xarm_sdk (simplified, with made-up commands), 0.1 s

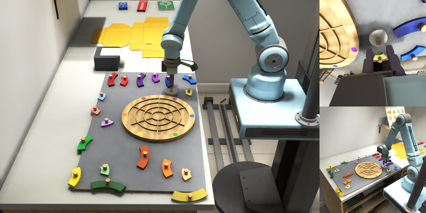R 439 -35 75, 0 0 -100, 0 -100 0, 27. Base. Camera 462 1224 859, 2 -81 -58, -100 -2 0
arm.set_servo_cartesian([438.6, -35.5, 75.3, -179.9, 0.1, 0.1])
arm.set_gripper_position(324)
base.move(0.0, 0.0, 0.0)

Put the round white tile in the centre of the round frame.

arm.set_servo_cartesian([438.1, -36.6, 70.0, -180.0, 0.0, 0.0])
